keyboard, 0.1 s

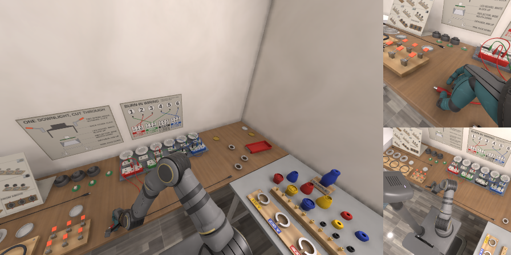R -379 743 242, -46 84 -29, -53 0 85, 11, tips 14 23 91, 15 56 92, 5 37 62. Base. Camera 756, 0 57 82, 100 0 0

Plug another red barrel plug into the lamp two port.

> f4 s1 x1
